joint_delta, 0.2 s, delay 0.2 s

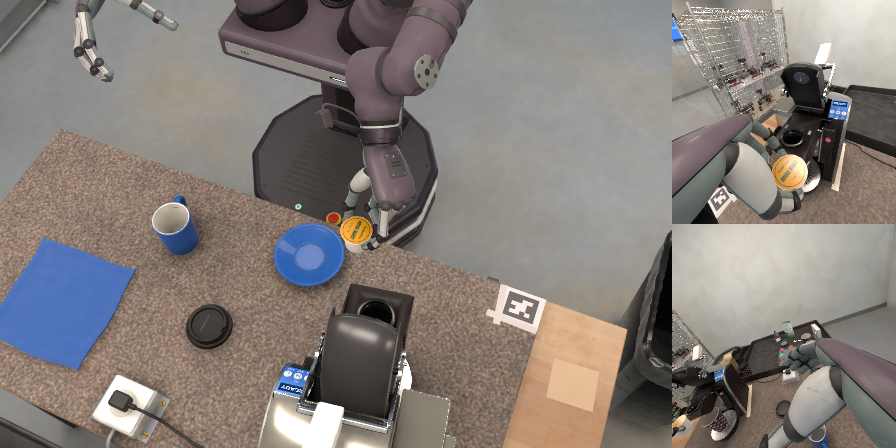R joints -37 -12 -13 126 -37 14 84, 546 -81 1234, 28 77 -58, 94 -35 -2, 114, tips 15 -24 137, 21 109 141, 4 109 141, -13 110 136, -28 111 118. L joints 47 13 43 96 114 -38 -91, 650 341 1078, 39 -23 -89, -56 -82 -4, 23, tips 16 -15 139, 15 -68 140, 7 -38 65, -10 -37 58, -23 -35 52. Torso joints 495. Camera 1119 560 1993, -44 -24 -86, -40 92 -5

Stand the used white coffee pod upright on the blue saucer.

R501501500500499499501500 L424476486672313507776485t501490499i501510498m500501500r500501500l500501500
